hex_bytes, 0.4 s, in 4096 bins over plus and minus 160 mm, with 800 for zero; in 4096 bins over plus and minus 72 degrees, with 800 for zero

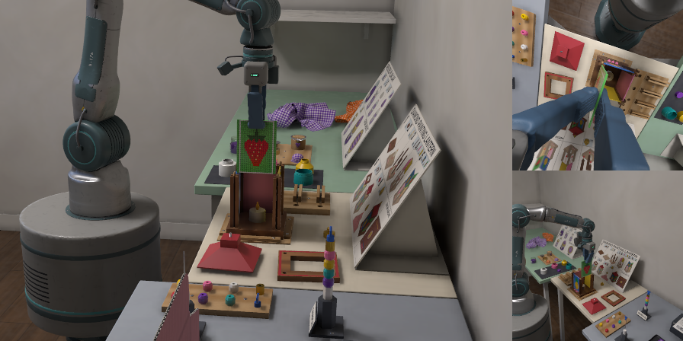R 7 383 1509, 0 100 -1, 10 1 99, 2. Base. Camera 637, 0 30 95, 100 -1 0

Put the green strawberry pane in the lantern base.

8028048A37F38017FFFFF800800800
